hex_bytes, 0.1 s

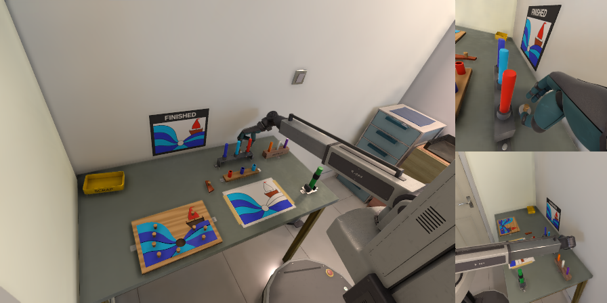R 208 786 1057, -17 92 -35, -98 -11 18, 30, tips 15 25 122, 23 70 123, 6 70 123, -9 31 78, -19 32 70. Base. Camera 851, 9 62 78, 99 -14 0

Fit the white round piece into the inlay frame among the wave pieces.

7F17FE807800800800AC2800800800800800800800800800800800800800800800800800800
